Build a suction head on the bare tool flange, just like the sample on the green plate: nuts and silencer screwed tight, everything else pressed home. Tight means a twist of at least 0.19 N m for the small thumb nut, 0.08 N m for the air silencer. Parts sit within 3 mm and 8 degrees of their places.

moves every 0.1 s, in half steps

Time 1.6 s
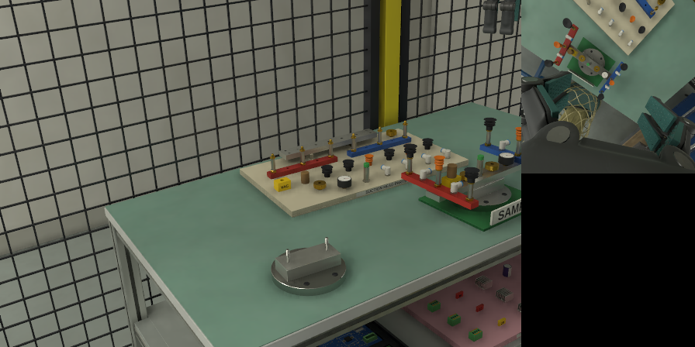C524 R614561538501600499562500578112e687429478

hold
B505500505
B518500517
B531501529
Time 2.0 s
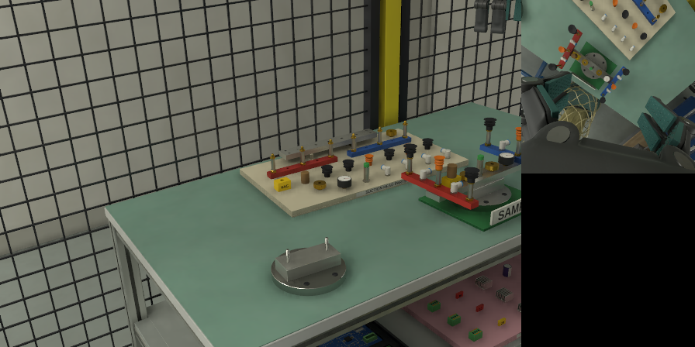C524 R610560538500600500560500580112e683429480

R488506503 B535501534
B529501528
B515500515
R513492495
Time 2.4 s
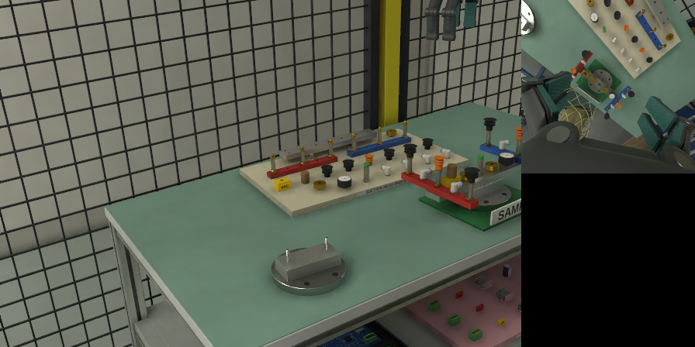C524 R588562537501600499554500584112e667429484

hold
hold
hold
hold
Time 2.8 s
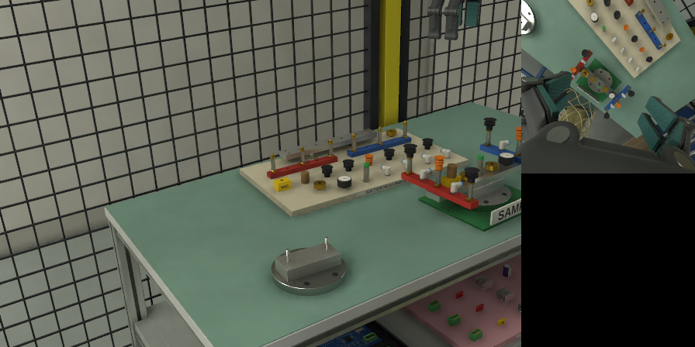C524 R588562537501600499554500584112e667429484

hold
hold
hold
hold
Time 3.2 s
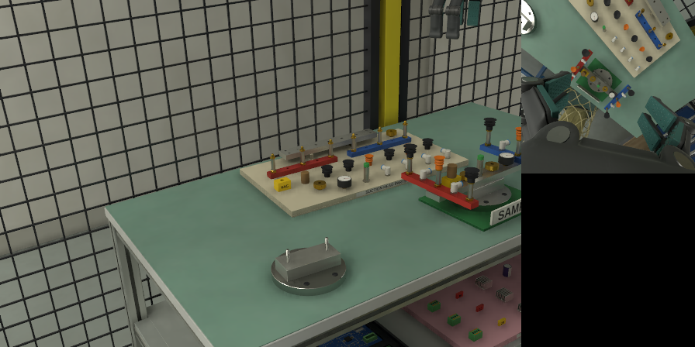C524 R589561537501600499554500584112e667429484

R492506507500496500500
R483514517500490500460
R464530533500480500460
R448544548500472500460
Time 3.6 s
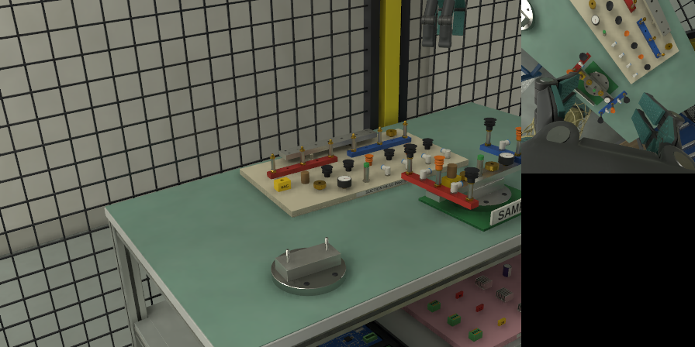C524 R583566542501600499544500590083e663431491

R440554556500470500460
R437556559501466502471
R435556560501466502500
R436556561503466501500
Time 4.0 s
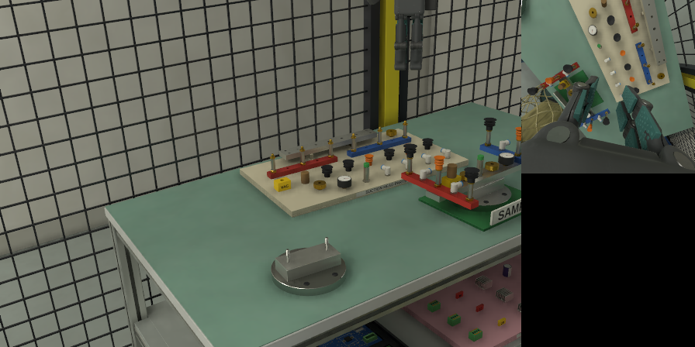C524 R569578555501600499521501598042e652442508

R436558561503466501500
R435558560501464502500
R437560559501466502500
R437560559501466504500
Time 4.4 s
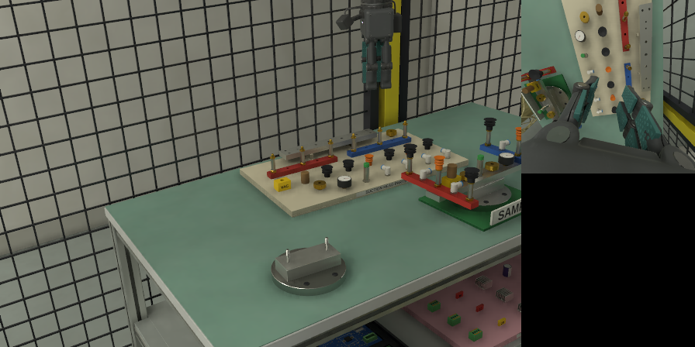C524 R556591569501600499495501600042e641457524

R437560559501466504500
R439562558503466501500
R440564556503468501500
R441566553501468502500
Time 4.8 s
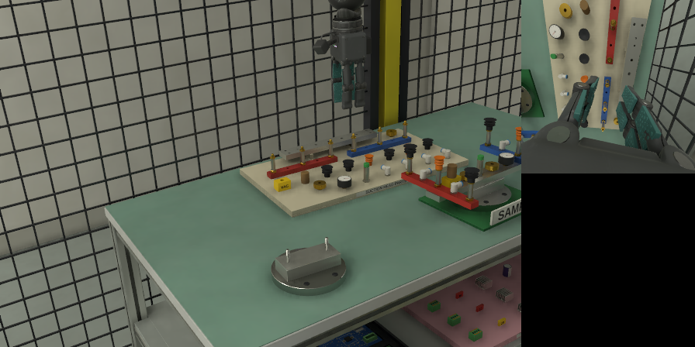C524 R542605581501600499470501595042e632475537

R446566549501470502500
R455564543501476502500
R468550528501484504500
R484532513503492503500
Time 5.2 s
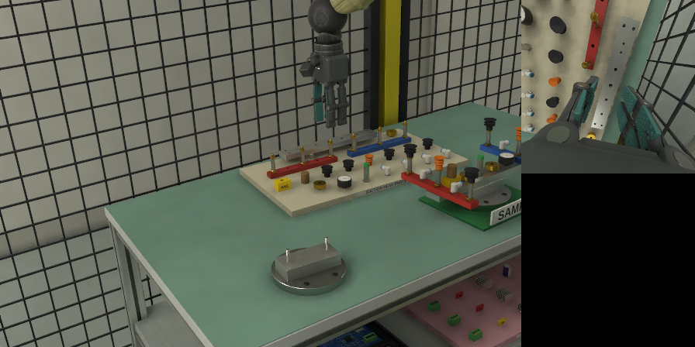C524 R534618589500600499456501590042e625493544

R494512502
R499502498
hold
hold
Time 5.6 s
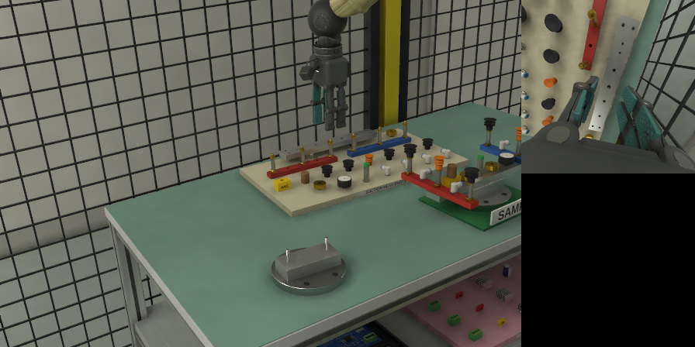C524 R534619589500600500455500589042e624494544

R500512500
R500524500
R501544502
R499556503497500499500
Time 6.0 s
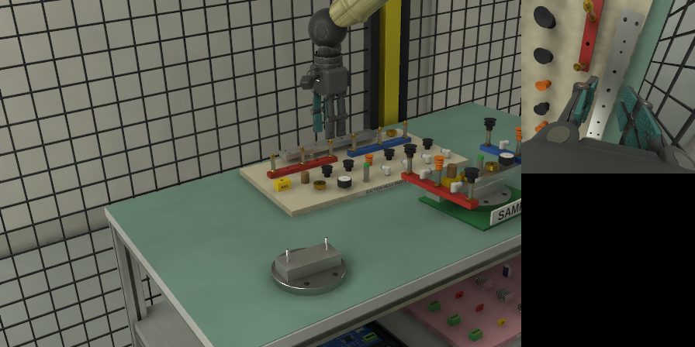C524 R534624590500600500455500589042e623498545

R499548503
R500530500
R501512497
hold
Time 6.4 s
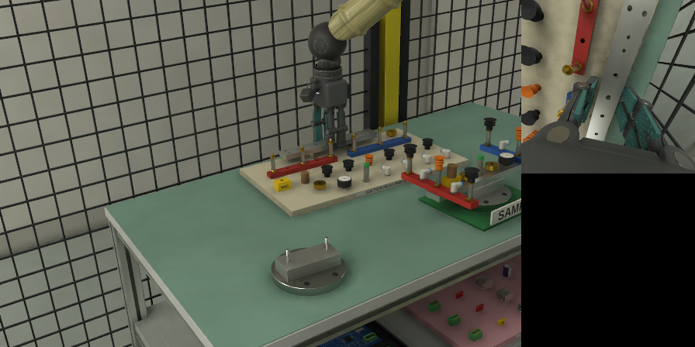C524 R534632590500600499455501589042e621503547

hold
R500500500500500500460
R500500500500500500460
R500498500500500500460
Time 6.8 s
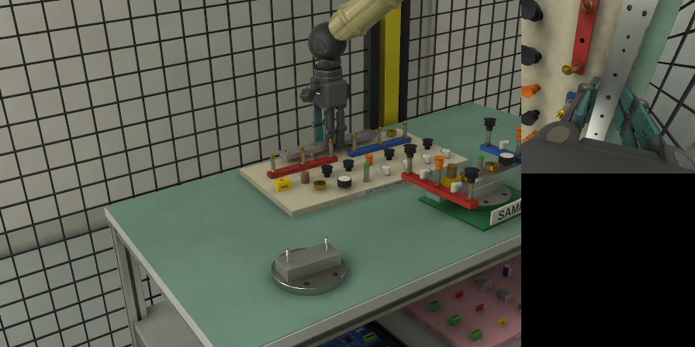C524 R534632590500600499455501589033e621503547

R499498498500500500466
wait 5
R499496498
hold
hold
hold
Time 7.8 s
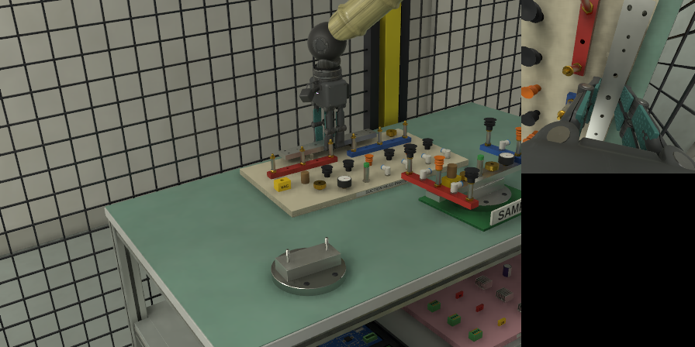C524 R534632590500600499455501589033e621503546

R500484500
R499468498
R500444494
R499428481
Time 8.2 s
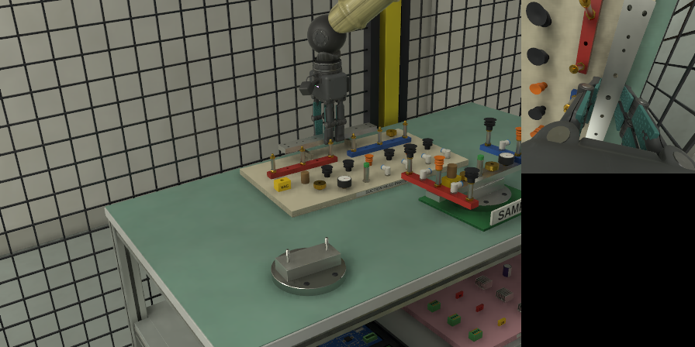C524 R534626589500600499455501589033e622499546

R493426454
R488440425
R485456407
R484468399500500500500
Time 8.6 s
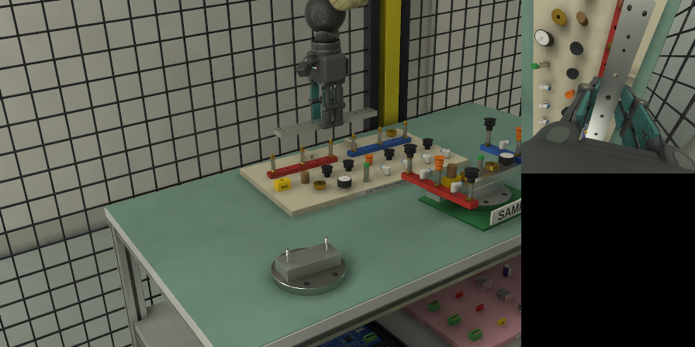C524 R532614578500600500455500589034e623486537

R484478397
R483484395
R483488395
R483492395
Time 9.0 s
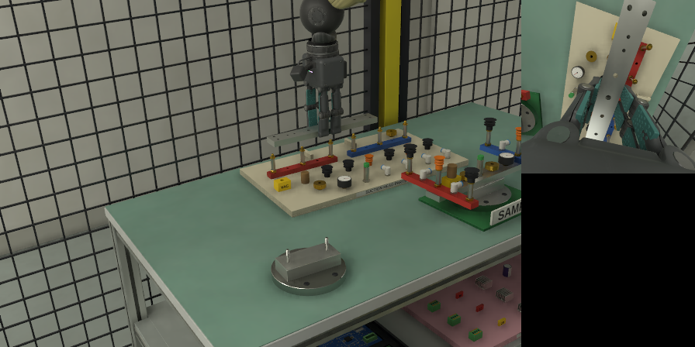C524 R528610553500600500455500589034e620478525

R485494394
R485496394
R482498393500500500500
R482500393
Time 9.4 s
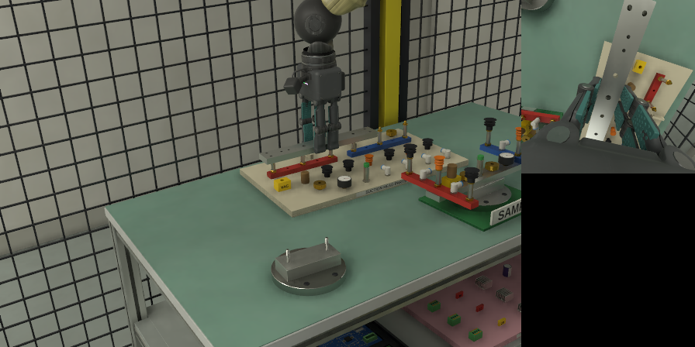C524 R524609529500600500455500590034e615474511

R483502395
R485506396
R484508397
R483508395500502500500
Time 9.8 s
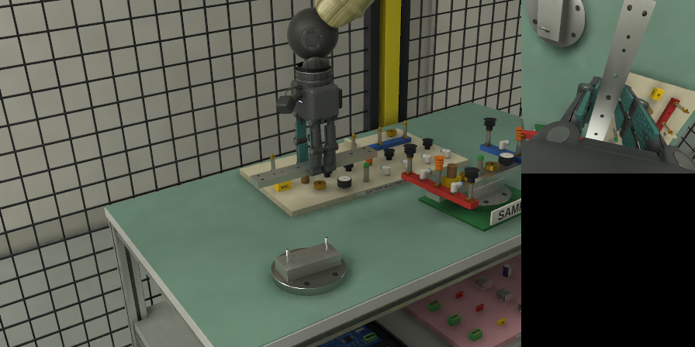C524 R520611507500600500456500590034e610473497

R483510395
R485512394e482508453
R485516396e483516483
R485520401e482526503
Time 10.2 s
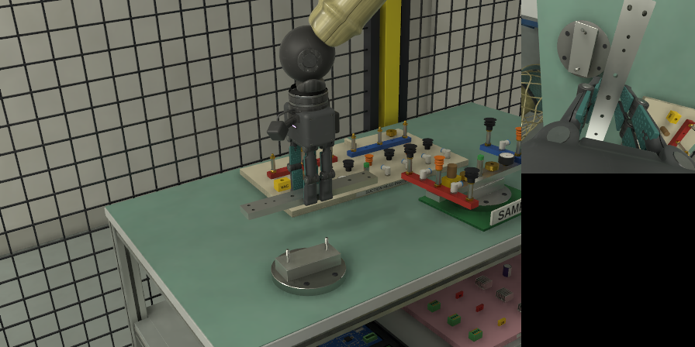C524 R517614484500600501456499590034e606475487

R485524405e480530504
R486528415e479534502
R490526442e481528501
R495522470e488522507
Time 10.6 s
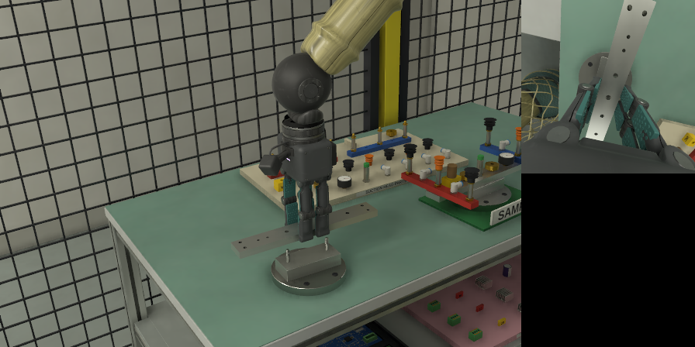C524 R514619467500600501456499590034e601482487

R498510490e495512510
hold
hold
hold
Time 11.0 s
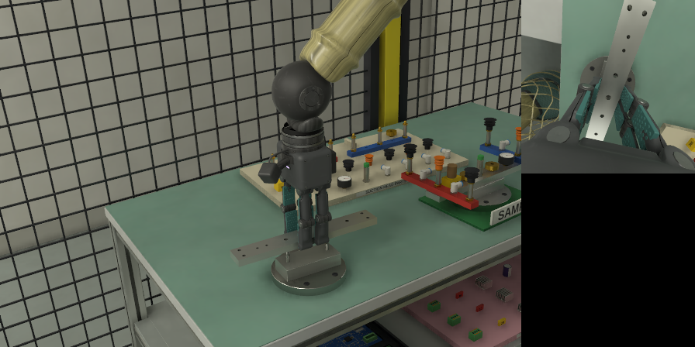C524 R514621465500600500456500590034e601483488

hold
hold
hold
R503500501
hold
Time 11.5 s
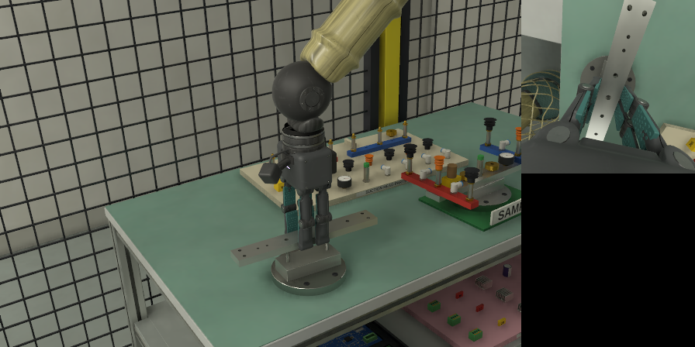C524 R514622465500600500456500590034e601483488

hold
hold
R500504500500502500500
R503510501498504501500
R503514501
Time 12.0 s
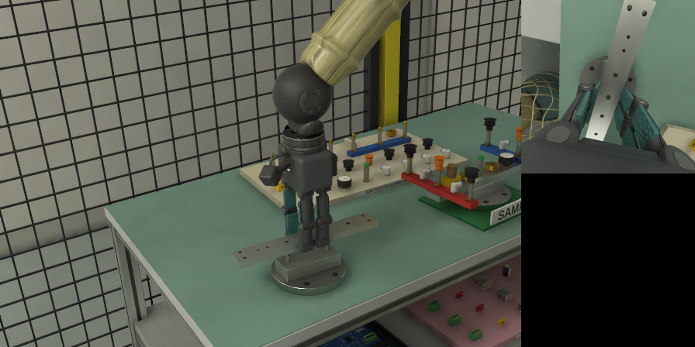C524 R514623465500600500457500590034e600484488

R501512502
hold
hold
hold
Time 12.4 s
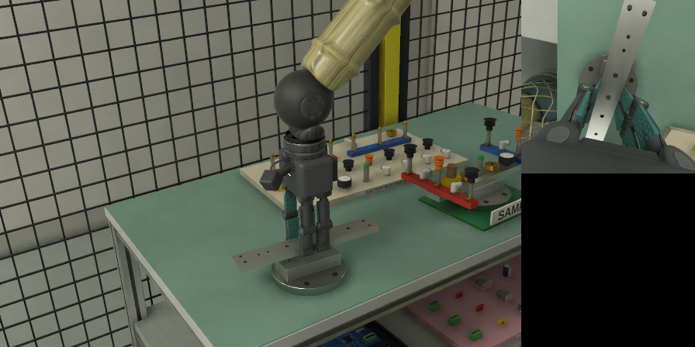C524 R514625465500600500458500591034e600485488

hold
R502502499
R501506497502500499500
R501508497e494508502
R500510500e497512514
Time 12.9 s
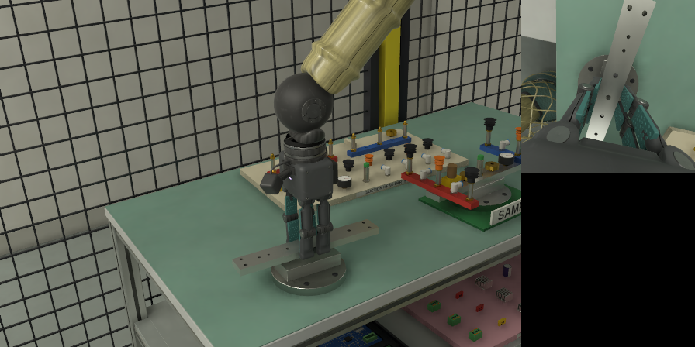C524 R514626465500600501458500591034e599486488

R500512500e496514519
R500518500e496516519
R500524500e495514515
R500524500
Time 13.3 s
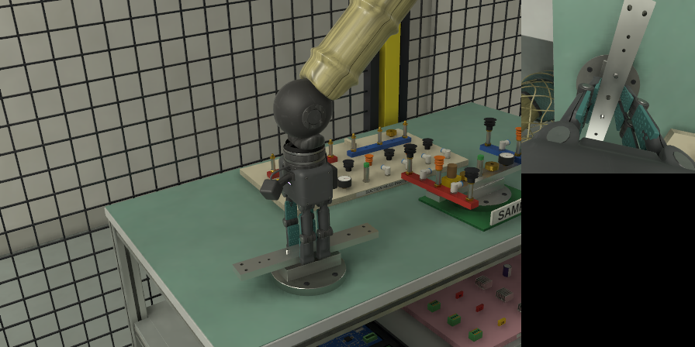C524 R514629465500600501458500591034e598489491

hold
R502508499
hold
hold
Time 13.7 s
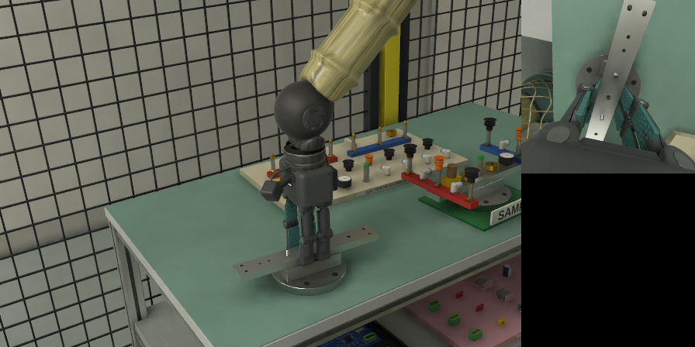C524 R514629465500600500458500591034e598489492

R501504497
R501502497501500502514
R501500497501500502508
hold
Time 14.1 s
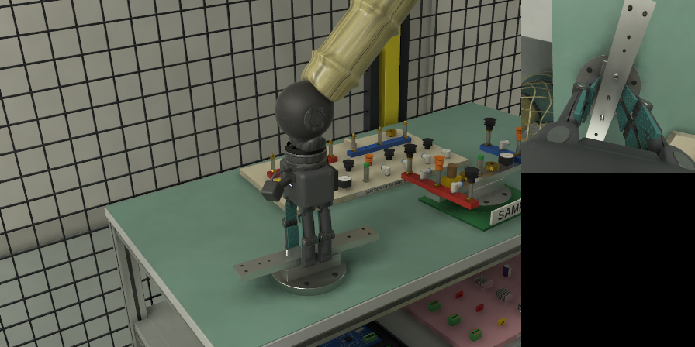C524 R514629465500600500458500591042e598489492

R500500500
R500498500
R500486500
R501470504500502500494
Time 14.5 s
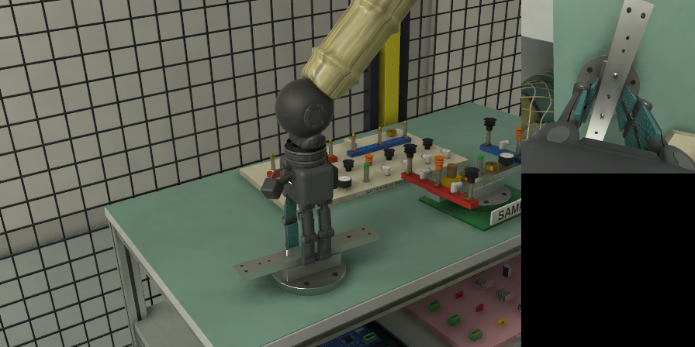C524 R514628465499600500458500591042e599488491

R506452526500508500500
R507444551500518500500
R510448575500526500500
R512460592499532498500
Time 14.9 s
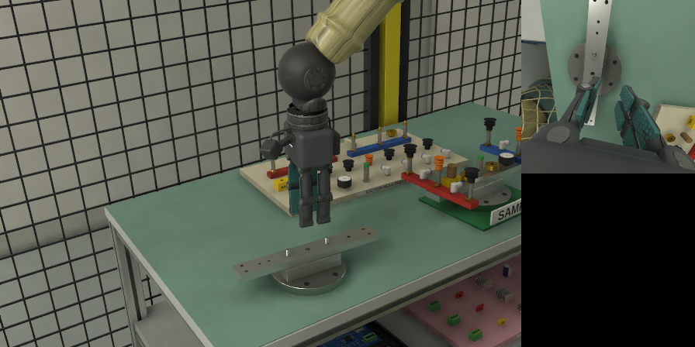C524 R516616478499600500472499596036e605480496

R513474600499536498500
R514482602500536500500
R514486602500536500500e524492544
R516490601500536500500
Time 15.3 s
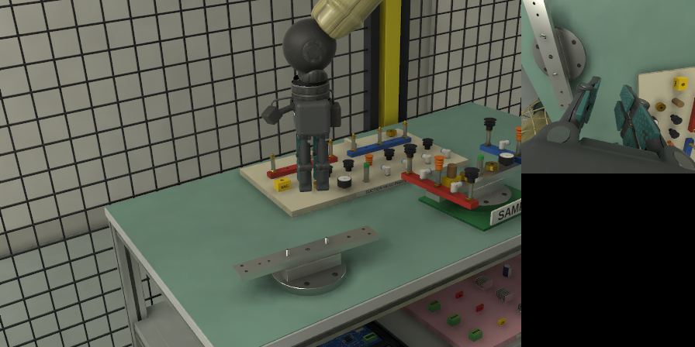C524 R519612500500600500500500600036e610477505

R516496601500536500500
R514500602500536500500
R514506602502538499500
R513510600502536499500
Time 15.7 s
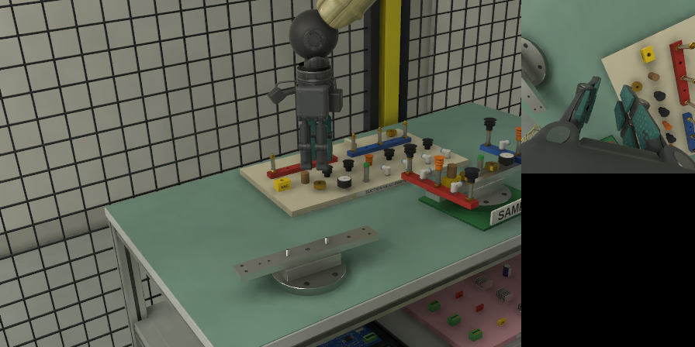C524 R522613522500600500527500596036e614477513

R513518594500534500500
R511524584500530500500
R507528557500520500500
R505526528502510499500
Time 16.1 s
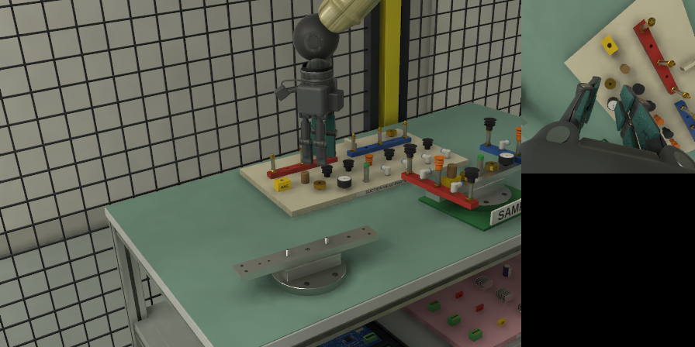C524 R524618537500600499544501590036e614482520

R501514508
hold
hold
R500512500e498508507
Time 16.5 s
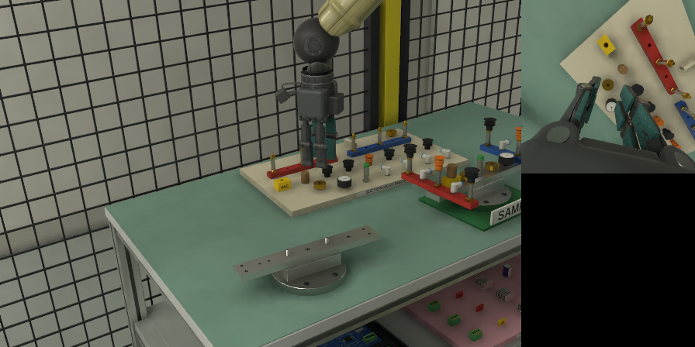C524 R524620538500600500545500589036e614483520

R499530498
R499552498
R499564498
R500554500
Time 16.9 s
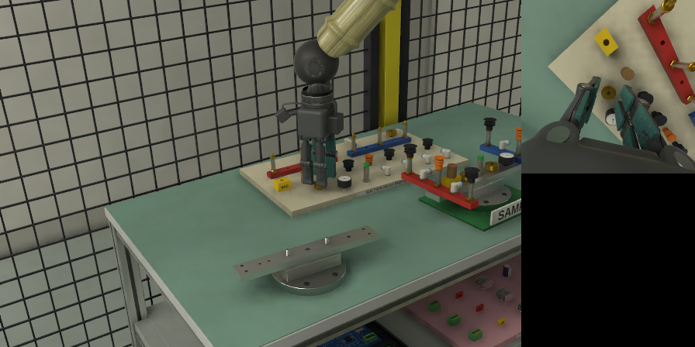C524 R524632538501600500545500589036e610489521

R500534500
R502516499
hold
hold
